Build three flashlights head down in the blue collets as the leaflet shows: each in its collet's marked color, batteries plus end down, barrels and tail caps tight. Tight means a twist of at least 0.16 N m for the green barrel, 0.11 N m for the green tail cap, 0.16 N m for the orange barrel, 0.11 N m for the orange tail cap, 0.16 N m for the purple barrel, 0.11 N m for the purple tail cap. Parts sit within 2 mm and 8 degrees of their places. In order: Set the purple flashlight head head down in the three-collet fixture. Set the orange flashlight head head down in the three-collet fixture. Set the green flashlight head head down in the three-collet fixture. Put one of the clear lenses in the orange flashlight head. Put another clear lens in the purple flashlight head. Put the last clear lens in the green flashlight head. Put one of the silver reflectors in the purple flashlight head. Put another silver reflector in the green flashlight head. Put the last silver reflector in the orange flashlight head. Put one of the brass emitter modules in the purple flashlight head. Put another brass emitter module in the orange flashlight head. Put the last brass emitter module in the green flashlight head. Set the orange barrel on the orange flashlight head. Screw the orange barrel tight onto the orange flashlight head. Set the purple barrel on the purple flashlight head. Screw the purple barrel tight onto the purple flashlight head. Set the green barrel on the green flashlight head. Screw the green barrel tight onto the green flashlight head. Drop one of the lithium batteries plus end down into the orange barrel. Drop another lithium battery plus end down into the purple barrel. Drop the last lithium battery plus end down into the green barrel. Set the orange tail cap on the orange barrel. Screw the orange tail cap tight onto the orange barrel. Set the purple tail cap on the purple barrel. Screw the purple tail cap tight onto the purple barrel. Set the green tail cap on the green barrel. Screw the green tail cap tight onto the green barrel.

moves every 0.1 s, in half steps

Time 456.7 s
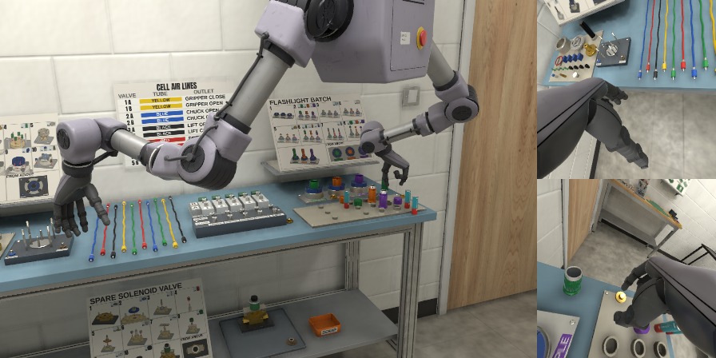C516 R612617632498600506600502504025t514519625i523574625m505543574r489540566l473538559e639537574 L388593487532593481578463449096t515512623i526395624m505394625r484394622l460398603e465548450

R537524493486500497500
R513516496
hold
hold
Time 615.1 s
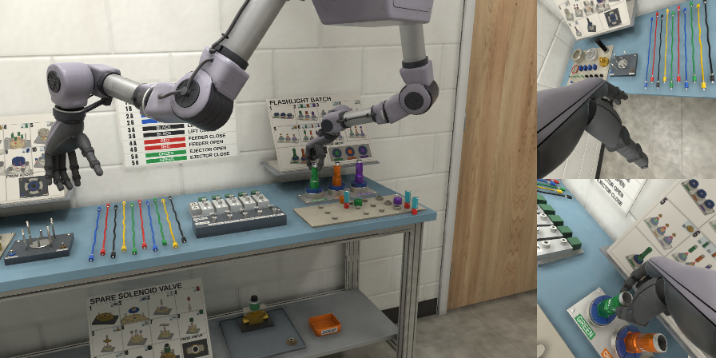C516 R537601640499600498439501579011t515528624i522563625m505545563r488542556l472540551e602530562 L388563487532593481578463449096t515512623i526395624m505394625r484394622l460398603e465518450

R500502494503612497500
R500502494503616497500
R499502496502612496500
R499502496500614497500
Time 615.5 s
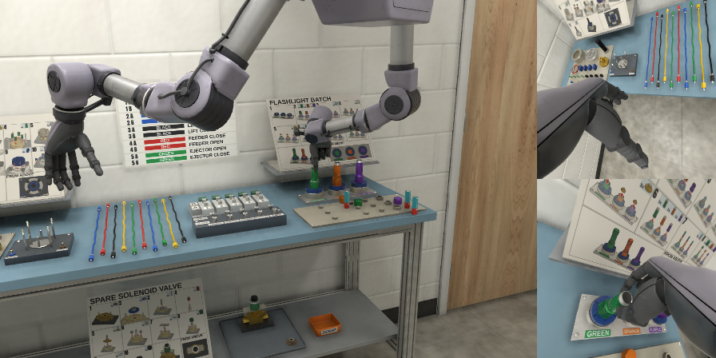C516 R537601639499600499522501598011t515528624i522563625m505545563r488542556l472540551e585533556 L388563487532593481578463449096t515512623i526395624m505394625r484394622l460398603e465518450

R499502496500612497500
R499502496500612497500
R496500496499614496500
R496500496497612497500
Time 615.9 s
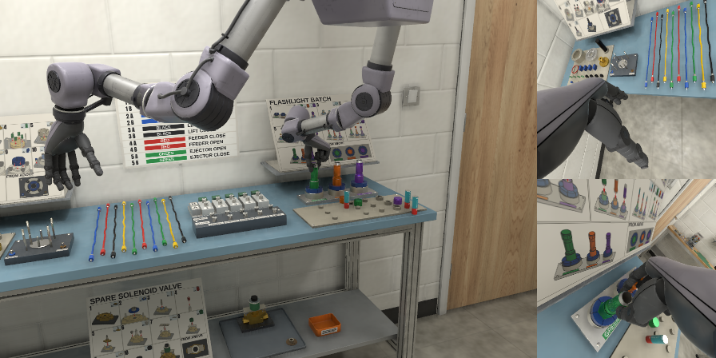C516 R537601639498600500585501553011t515528624i522563625m505545563r488542556l472540551e567531565 L388563487532593481578463449096t515512623i526395624m505394625r484394622l460398603e465518450

R496500498497610497500
R496500498497612497500
R496500498497596497500
R496498498497574497500
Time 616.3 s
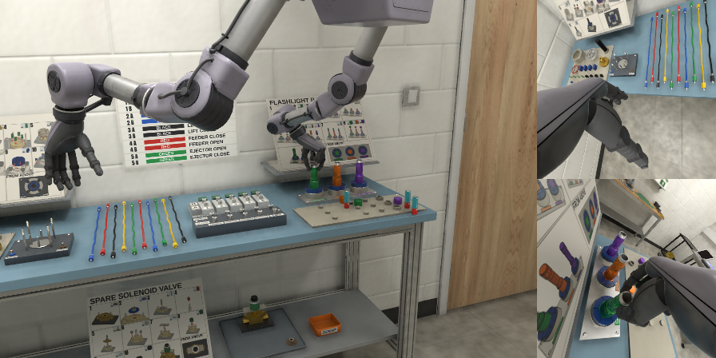C516 R536602639499600501598501481011t514528624i522563625m505545563r488542556l472540551e553524580 L388563487532593481578463449096t515512623i526395624m505394625r484394622l460398603e465518450

R499500499497548497500
hold
hold
R501500499499500501500
